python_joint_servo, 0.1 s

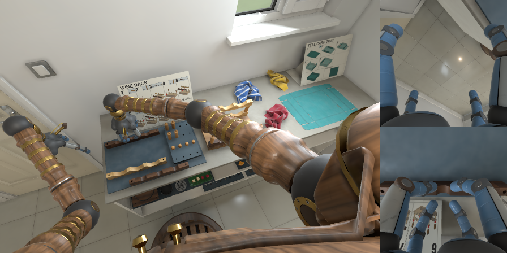R joints -4 57 -77 54 55 -81 11, 705 152 74, 0 -1 -100, 69 73 0, 45, tips 0 -32 178, 32 0 179, 0 32 179, -32 0 179. L joints 17 22 8 91 -3 -113 64, 638 481 124, 0 0 -100, 0 -100 0, 195, tips 0 110 179, 110 0 179, 0 -110 179, -110 0 179. Torso joints 549. Base. Head -18 56. Camera 106 -18 941, 53 -17 -83, -30 -95 0
right.servo_j([-0.077, 0.990, -1.337, 0.951, 0.964, -1.410, 0.197])
right.gripper.move(0.045)
right.move_thumb(0.000, -0.032, 0.178)
right.move_index(0.032, 0.000, 0.179)
right.move_middle(0.000, 0.032, 0.179)
right.move_ring(-0.032, 0.000, 0.179)
left.servo_j([0.301, 0.386, 0.140, 1.590, -0.057, -1.968, 1.117])
left.gripper.move(0.195)
left.move_thumb(0.000, 0.110, 0.179)
left.move_index(0.110, 0.000, 0.179)
left.move_middle(0.000, -0.110, 0.179)
left.move_ring(-0.110, 0.000, 0.179)
torso.move(0.549)
base.move(0.000, 0.000, 0.000)
head.move(-0.307, 0.979)

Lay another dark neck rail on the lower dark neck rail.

right.servo_j([-0.103, 0.977, -1.329, 0.889, 0.959, -1.373, 0.170])
right.gripper.move(0.044)
right.move_index(0.033, 0.000, 0.179)
right.move_ring(-0.033, -0.001, 0.179)
